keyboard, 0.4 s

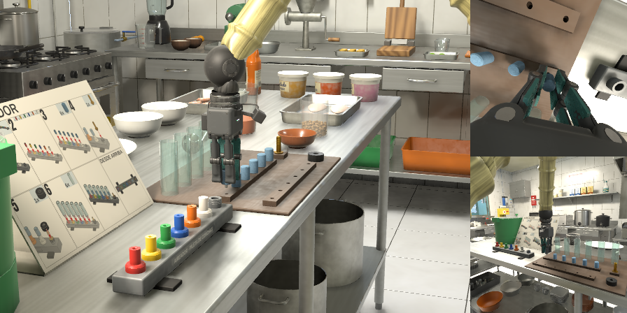R -22 441 1627, 1 100 0, -33 0 -94, 18. Base. Camera 1388, 0 24 97, 100 1 0

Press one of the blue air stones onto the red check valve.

> a13 r66 s44 x17
